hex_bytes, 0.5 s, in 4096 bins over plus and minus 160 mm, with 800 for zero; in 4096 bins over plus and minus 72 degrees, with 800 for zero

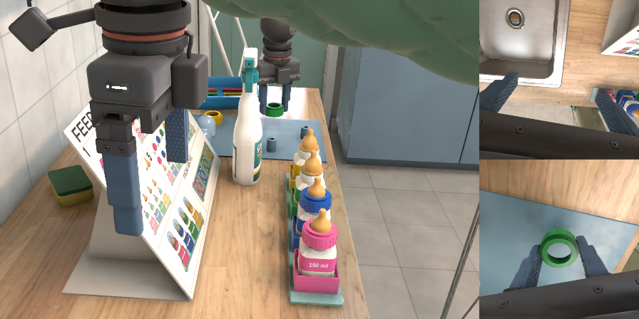R 97 466 1140, 0 100 0, 93 0 36, 49. L -69 223 369, 0 100 0, 20 0 98, 110. Base. Camera 1430, 1 48 88, 100 -2 0

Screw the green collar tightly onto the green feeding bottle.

6077B23967FD8016BEA237FC8027FD800800800000800800800
